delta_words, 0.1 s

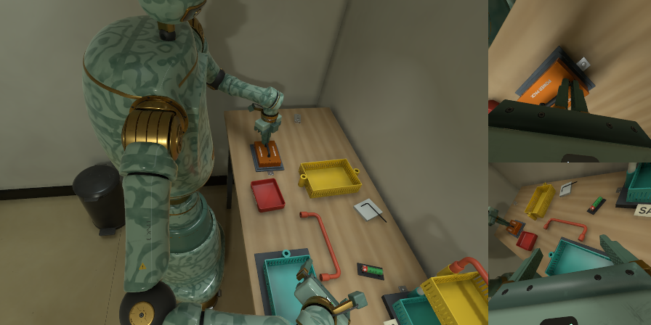R 243 685 255, 41 61 68, 68 29 -67, 110. L 145 812 898, 1 100 -2, 74 1 67, 7. Base. Camera 861, 5 73 68, 100 -7 0

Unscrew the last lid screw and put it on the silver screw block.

R up 1 tipaway 0 L left 2 down 1 away 2 ccw 30 tipleft 1 close 7 B500500500
